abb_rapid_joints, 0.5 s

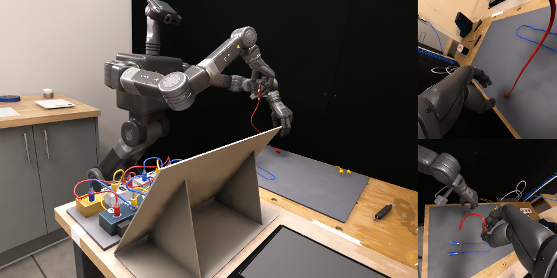R joints 87 12 -49 82 69 -91 26, 519 37 1168, -10 13 -99, 78 62 0, 8, tips 15 35 124, 23 58 125, 6 57 125, -10 43 56, -22 41 51. L joints 81 48 -76 91 67 -60 5, 588 225 981, 12 17 -98, -80 59 0, 34, tips 15 -22 124, 24 -71 125, 7 -72 126, -10 -40 66, -22 -39 60. Torso joints 309. Base. Camera 818 -945 1292, -43 84 -32, 87 48 8
T_ROB_R: MoveAbsJ [86.7,11.7,-49.1,82.3,69.2,-90.9,26.0], vmax, fine, tool0;
T_ROB_R: g_MoveTo 7.7;
T_ROB_R: Set_thumb [15.5,35.0,123.9];
T_ROB_R: Set_index [23.0,58.5,124.6];
T_ROB_R: Set_middle [6.1,56.8,124.8];
T_ROB_R: Set_ring [-10.0,43.0,55.7];
T_ROB_R: Set_little [-21.8,41.5,51.1];
T_ROB_L: MoveAbsJ [80.6,47.6,-75.9,91.1,67.5,-60.2,4.9], vmax, fine, tool0;
T_ROB_L: g_MoveTo 33.9;
T_ROB_L: Set_thumb [15.1,-22.3,124.1];
T_ROB_L: Set_index [23.9,-70.9,125.4];
T_ROB_L: Set_middle [6.6,-71.5,125.6];
T_ROB_L: Set_ring [-9.9,-40.2,66.1];
T_ROB_L: Set_little [-21.6,-39.3,59.6];
Set_torso [308.8];
Set_base [0.0,0.0,0.0];

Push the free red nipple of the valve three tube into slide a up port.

T_ROB_R: MoveAbsJ [86.7,11.7,-49.1,82.4,69.2,-90.9,26.1], vmax, fine, tool0;
T_ROB_R: g_MoveTo 0.0;
T_ROB_R: Set_thumb [16.3,42.3,121.7];
T_ROB_R: Set_index [22.2,54.1,123.1];
T_ROB_R: Set_middle [6.0,53.6,123.5];
T_ROB_R: Set_ring [-10.1,42.8,55.6];
T_ROB_R: Set_little [-21.2,40.7,51.9];
T_ROB_L: MoveAbsJ [80.6,47.7,-75.8,91.0,67.6,-60.3,4.8], vmax, fine, tool0;
T_ROB_L: Set_thumb [15.3,-22.0,124.3];
T_ROB_L: Set_index [23.9,-71.0,125.4];
T_ROB_L: Set_middle [6.6,-71.6,125.6];
T_ROB_L: Set_ring [-9.9,-40.2,65.9];
T_ROB_L: Set_little [-21.4,-39.4,59.6];
Set_base [-0.2,0.0,0.0];
